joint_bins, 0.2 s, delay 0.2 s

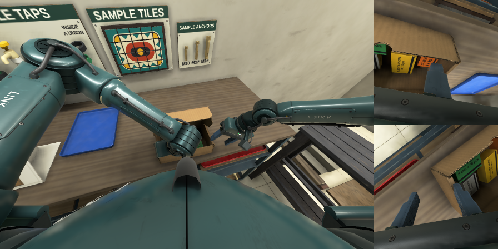R joints 96 55 -119 120 -94 42 -114, 393 -141 870, 12 42 -90, 3 90 43, 62. L joints 97 8 -117 122 71 -94 136, 345 79 883, 37 37 -85, -40 89 21, 0. Torso joints 391. Base. Head 0 50. Camera 105 0 1314, 64 0 -76, 0 -100 0

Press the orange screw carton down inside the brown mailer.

128 128 128 128 128 128 128 141 124 130 123 124 121 132 126 0 128 128 128 128 128 128
